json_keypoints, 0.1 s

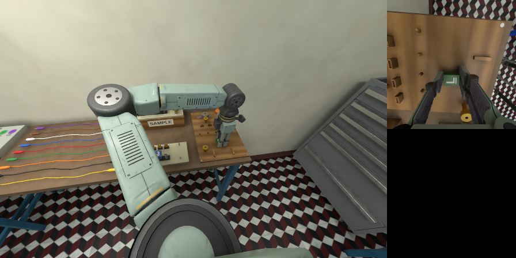R 606 -188 21, 1 0 -100, -100 -9 -1, 33. Base. Head -7 47. Camera 235 -9 516, 68 -8 -73, -12 -99 0
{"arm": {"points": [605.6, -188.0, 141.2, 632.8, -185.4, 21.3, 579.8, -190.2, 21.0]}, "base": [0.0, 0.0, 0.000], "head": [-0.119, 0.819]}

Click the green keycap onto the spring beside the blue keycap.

{"arm": {"points": [605.7, -187.5, 144.7, 627.5, -185.4, 24.8, 585.3, -189.2, 24.5]}, "base": [-0.1, 0.2, 0.000], "head": [-0.119, 0.817]}
